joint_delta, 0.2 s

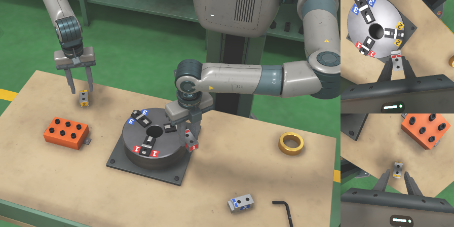R joints 83 83 -93 125 -96 82 15, 422 -462 62, 0 0 -100, 46 -89 0, 52. L joints 93 13 -94 94 94 -87 -54, 581 -24 127, -1 1 -100, -71 70 1, 32. Torso joints 728. Base. Camera 1361 171 1137, -63 -20 -75, -30 95 -1

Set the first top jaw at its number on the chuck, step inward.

R502500497502498498502500 L499401513381498489206490 T502 B500500500
